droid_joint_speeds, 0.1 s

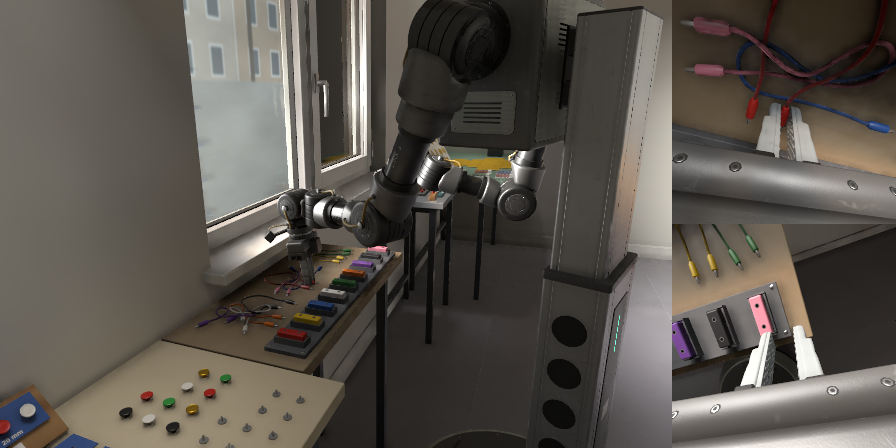R joints 8 5 -27 110 28 -98 -15, 477 -159 846, 30 7 -95, 25 -97 1, 22. L joints 21 -6 -11 71 21 -100 17, 514 162 753, -13 -6 -99, 42 -91 0, 8. Torso joints 830. Base. Camera -327 965 1235, 65 -71 -27, -74 -67 -2

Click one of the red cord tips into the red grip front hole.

[-0.01, 0.02, -0.02, 0.03, 0.00, -0.01, 0.02, 0.80, -0.19, 0.12, -0.28, 0.54, 0.09, -0.10, 0.13, 1.00, 0.000, 0.000, 0.000, 0.00]
